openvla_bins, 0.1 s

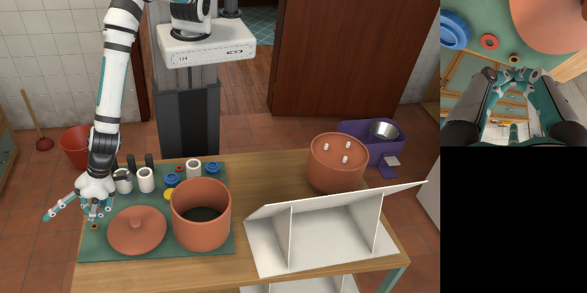R -372 191 1035, -31 82 48, -29 39 -87, 79, tips 0 -15 147, 14 -5 147, 6 9 147, -69 95 129, -11 -4 147. Base. Camera 922, 1 -74 -67

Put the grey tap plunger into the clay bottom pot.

130 123 124 128 128 128 104 128 128 128 128 128 128 128 128 128 128 128 128 128 128 128 128 128 128
